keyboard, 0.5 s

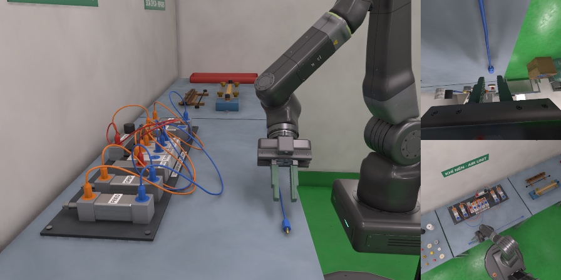R 149 345 613, -8 64 -76, 99 0 -10, 24. Base. Camera 1194, 0 34 94, 100 1 0

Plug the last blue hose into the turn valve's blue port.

> a3 f28 s33
